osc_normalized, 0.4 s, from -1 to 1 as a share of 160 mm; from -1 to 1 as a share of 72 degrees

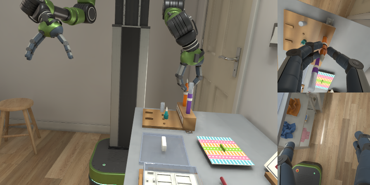R 582 -285 223, 54 13 -83, 19 -98 -3, 126, tips 0 -75 146, 12 74 147, -12 74 147. L 582 245 131, -1 -5 -100, -17 98 -5, 8, tips 0 14 145, 12 -11 147, -12 -11 146. Base. Camera 1399 35 330, -96 3 -28, 1 100 6

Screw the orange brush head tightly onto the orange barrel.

[0.000, 0.000, 0.000, 0.000, 0.000, 0.000, -1.00, 0.000, 0.000, 0.000, 0.000, 0.000, 0.000, 0.000, 0.000, 0.000, 0.001, -0.005, -0.001, -0.001, -0.003, -0.603, 1.00, 0.000, 0.000, 0.000, 0.000, 0.000, 0.000, 0.000, 0.000, 0.000, 0.000, 0.000, 0.000]
